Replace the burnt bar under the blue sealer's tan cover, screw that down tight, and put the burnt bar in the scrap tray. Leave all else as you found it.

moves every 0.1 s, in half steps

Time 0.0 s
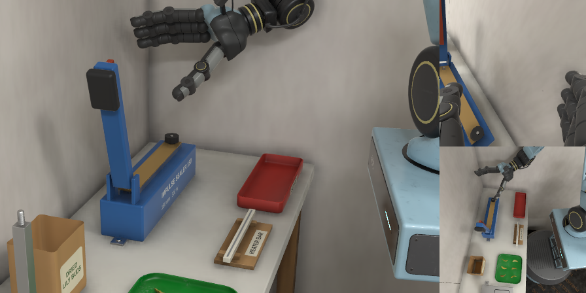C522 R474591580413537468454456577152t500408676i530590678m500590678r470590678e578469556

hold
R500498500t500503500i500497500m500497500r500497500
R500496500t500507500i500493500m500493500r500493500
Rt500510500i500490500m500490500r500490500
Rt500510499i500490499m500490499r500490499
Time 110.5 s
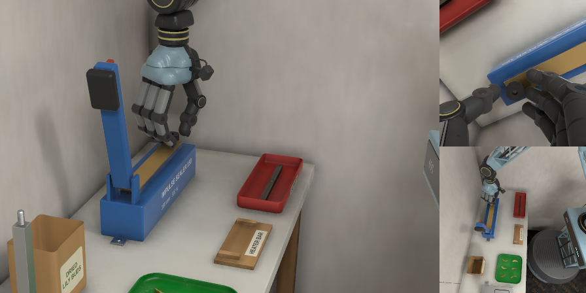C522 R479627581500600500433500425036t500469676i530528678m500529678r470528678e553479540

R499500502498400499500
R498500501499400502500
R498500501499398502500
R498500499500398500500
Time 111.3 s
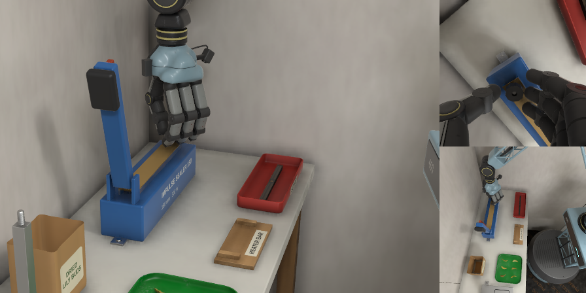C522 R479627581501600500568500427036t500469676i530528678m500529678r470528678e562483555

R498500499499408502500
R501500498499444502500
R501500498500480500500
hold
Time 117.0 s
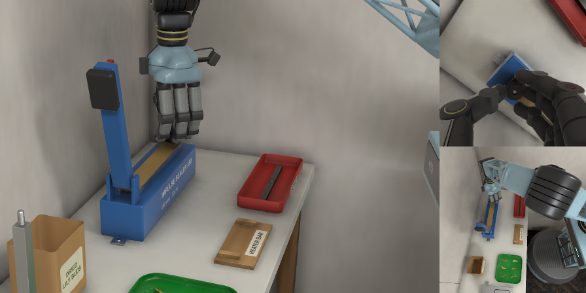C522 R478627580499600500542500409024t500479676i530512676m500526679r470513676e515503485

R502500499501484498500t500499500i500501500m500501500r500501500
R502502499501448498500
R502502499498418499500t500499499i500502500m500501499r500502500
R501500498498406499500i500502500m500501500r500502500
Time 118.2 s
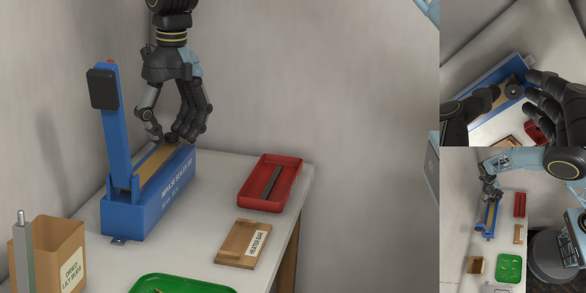C522 R479627580501600500577499564037t500469676i530528678m500529678r470528678e530487504

R500500500498398501500e525482538
R500500500499398502500
R502500501500398500500
R502498501500398500500
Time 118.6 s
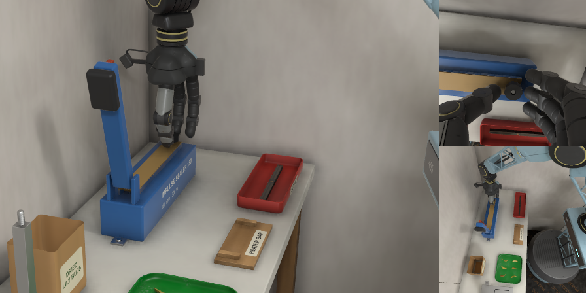C522 R479627580500600500513499599036t500469676i530528678m500529678r470529678e535483511

R502500501498398499500
R502500501498398499500
R502500501498398499500
R502500501500400500500
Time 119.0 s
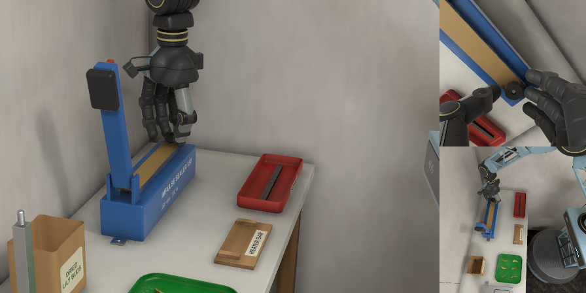C522 R479627580500600500443500582036t500469676i530528678m500529678r470529678e541481520

R502500501499400502500
R502498501498398501500
R501500502498398499500
R501500502500398500500
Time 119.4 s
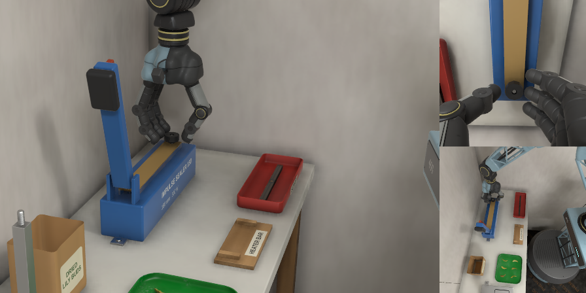C522 R479627580500600500402500522036t500469676i530528678m500529678r470529678e546480528

R499500502500398500500
R501498502498398499500
R499500502498398499500
R499500502499398502500
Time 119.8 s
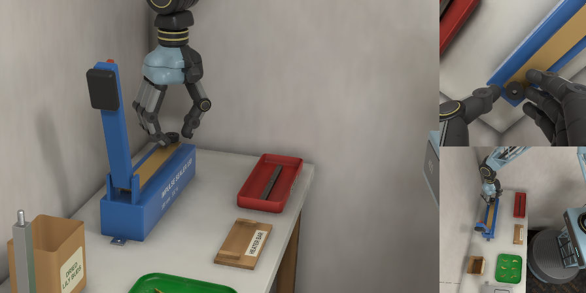C522 R479627580500600500413500450036t500469676i530528678m500529678r470529678e551479536

R498500501499398502500
R498500501500398500500
R498502501500398500500
R498500499500400500500
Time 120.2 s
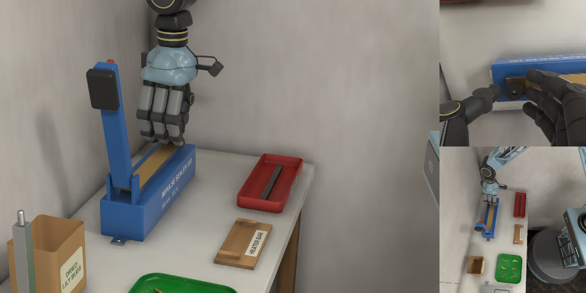C522 R479627581500600501470501405036t500469676i530528678m500529678r470529678e556480544

R500498500498400499500
R498500499498398499500
R498500499499398502500e520508534
R498500499499398502500
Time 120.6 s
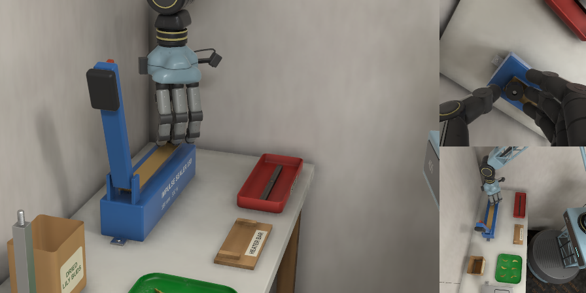C522 R479627581500600500542500409036t500469676i530528678m500529678r470529678e560482552

R499500498500398500500
R500500500500398500500
R498500499499416502500
R500500500498456499500
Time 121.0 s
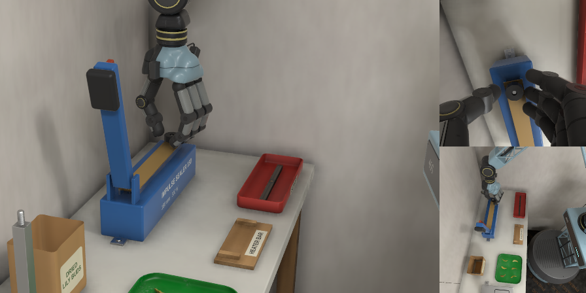C522 R479627581500600500588500453036t500469676i530528678m500529678r470529678e565484559

R500500500498488499500
hold
hold
hold
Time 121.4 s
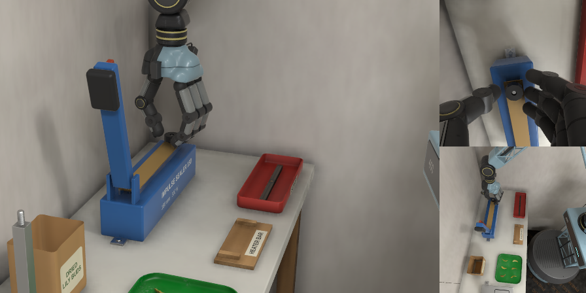C522 R479627581500600500589500454036t500469676i530528678m500529678r470529678e565485561

Ri500499500m500498500r500499500
R502498501500502500500t500504500i500495500m500495500r500496500
Rt500508500i500492500m500491500r500492500
R502500501502502501500t500510500i500495500m500494500r500490500
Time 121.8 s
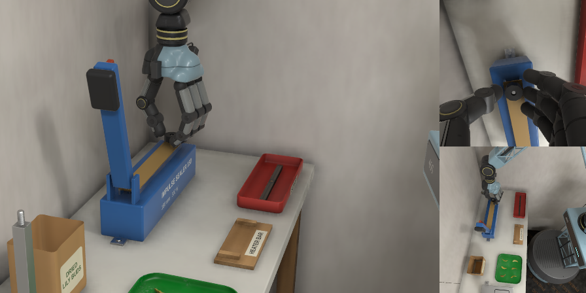C522 R479627581500600500589500454028t500474676i530523678m500525679r470524678e565484560

R500500500502502501500t500504500i500495500m500500499r500495500
R498500499500502500500t500499500i500496500r500495500
Rt500503498i500498499m500494498r500500499
R500500500500510500500t500509497i500497499m500490498r500498499
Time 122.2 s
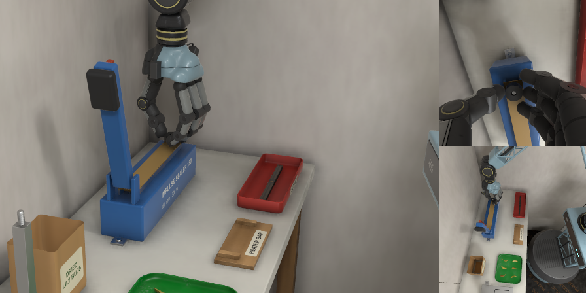C522 R479627581500600500588500452026t500476675i530519678m500526678r470519677e565484560

R502500501500544500500t500513496i500496498m500489498r500496498
R502500501500580500500t500512496
R502500501500598500500i500496499m500488497
R502500499501600498500r500498500
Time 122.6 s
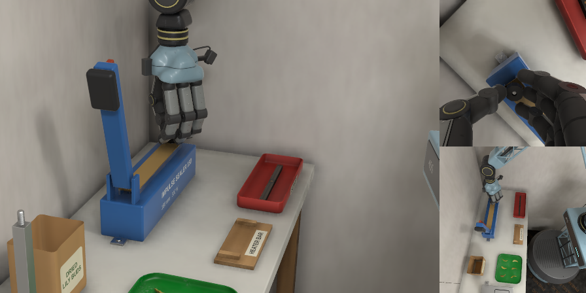C522 R479627581500600500548500413024t500478675i530515676m500526679r470515676e562482555

R502500499501602498500
R501500498500602500500m500487497
R501500498502602501500t500511497
R500500500502602499500
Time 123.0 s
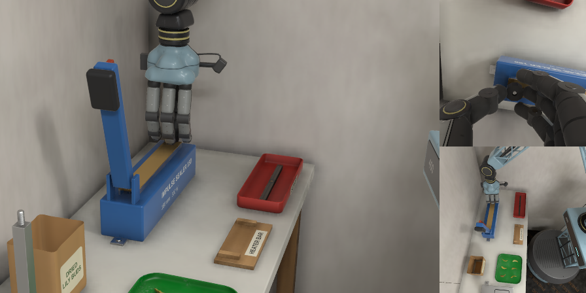C522 R479627581500600500477500403024t500479675i530514676m500526679r470514676e558480547

R500502500501602498500i500499500m500486496r500499500
R500502500500602500500
R500502500500602500500m500484496
R501502498502602501500
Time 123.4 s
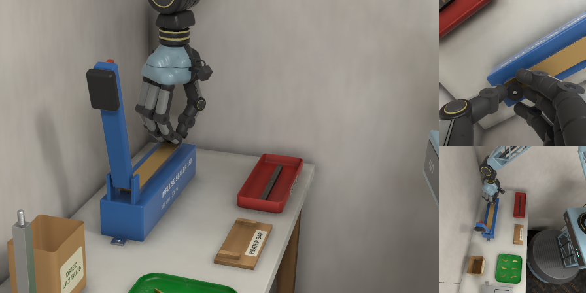C522 R480627580500600500417500444023t500479675i530513676m500526679r470513676e553479539

R500502500502602499500
R500502500501602498500
R500502500500602500500t500511496i500499500r500499500
R500502500500602500500
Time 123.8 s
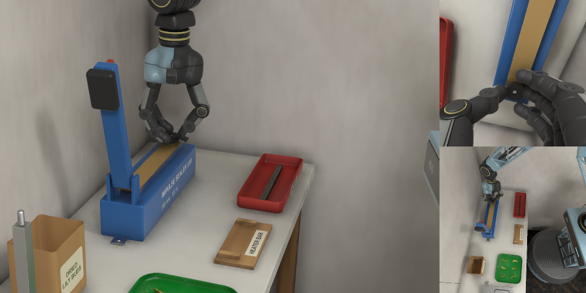C522 R480627580499600500401500514023t500479675i530512676m500526680r470513676e548479531

R500502500501602498500
R499502502501602498500
R499502502502602499500
R499502502502602501500
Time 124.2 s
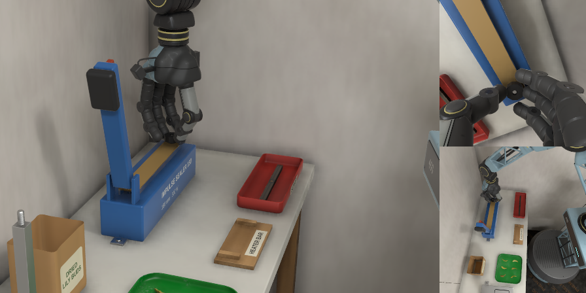C522 R479627579500600500436500577023t500479675i530512676m500526680r470513676e543480523

R499502502502602501500
R501502502501602498500
R501502502501602498500
R501502502501602498500
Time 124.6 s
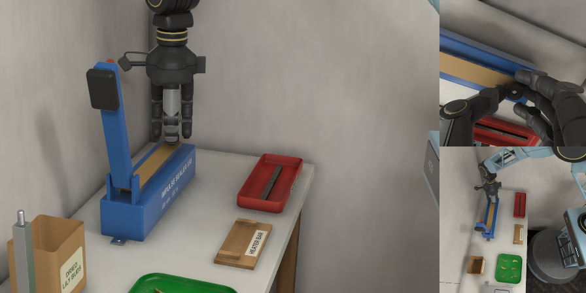C522 R479627579500600500505500600023t500479675i530512676m500526680r470513676e538482515

R501502502502602501500e468518456
R501504502500602500500
R503502503501602498500
R503502503501602498500
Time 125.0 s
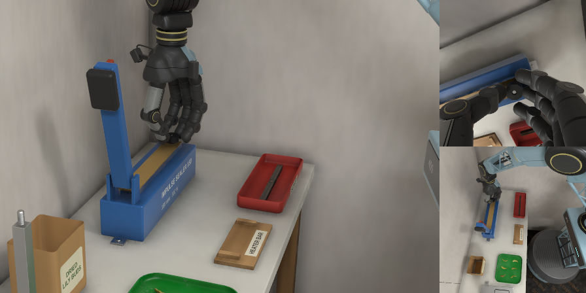C522 R478627579500600500571500570023t500479676i530512676m500525680r470513676e532486507

R503502503501600498500
R503502503500600500500
R503504503501598498500
R504502501501598498500
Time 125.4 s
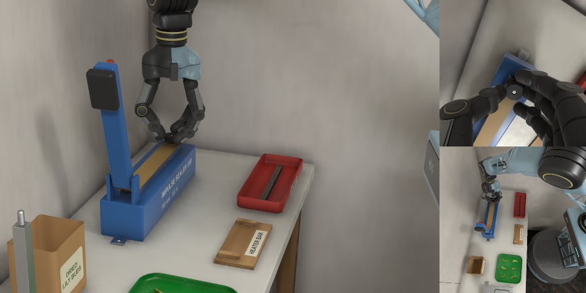C522 R478627580500600500600500506023t500479676i530512676m500525680r470513676e526490499

R504502501501598498500
R504502501500598500500
R504504501501596498500m500484495
R504502501501596498500e468540458
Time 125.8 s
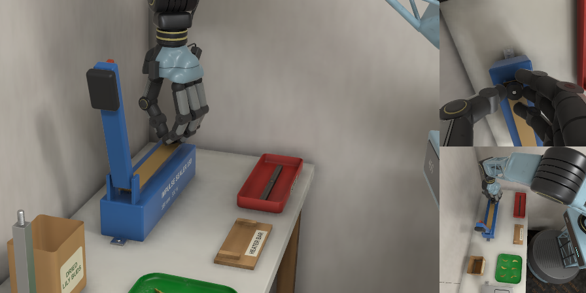C522 R478627580500600500580500440023t500479676i530512676m500525680r470513676e520497491

R504502499501598498500
R504502499500586500500
R502502499500550500500
R502502499500518500500
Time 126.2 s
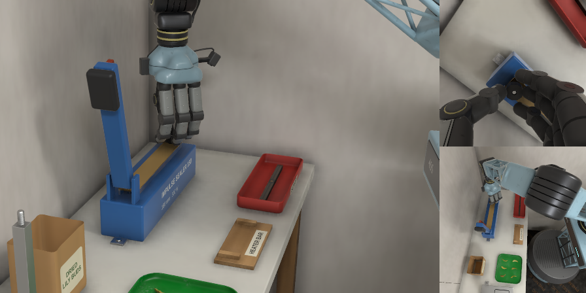C522 R479627580500600500542500409023t500479676i530512676m500525680r470513676e515503485

hold
hold
Rt500507498m500489497
R502502499500490500500t500502499m500497499
R502502499498458499500t500499500m500501500
